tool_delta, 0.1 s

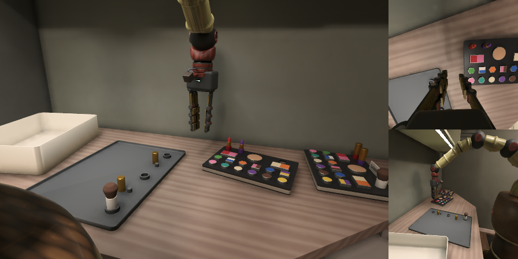R 28 226 745, 1 100 1, 87 0 -50, 31. Base. Camera 350, 1 31 95, 100 -2 0

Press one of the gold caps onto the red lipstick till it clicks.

R449455508500499500500 B500500500
